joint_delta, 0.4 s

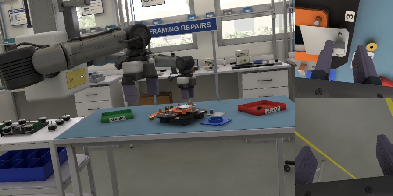R joints 89 70 -81 108 93 -98 66, 471 -401 258, 0 0 -100, 47 88 0, 94. L joints 74 51 -83 94 80 -86 6, 552 309 110, 0 0 -100, 59 81 0, 33. Torso joints 371. Base. Camera 679 -1313 412, -20 96 -18, 98 19 -12

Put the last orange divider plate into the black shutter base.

L462613485544493559157500
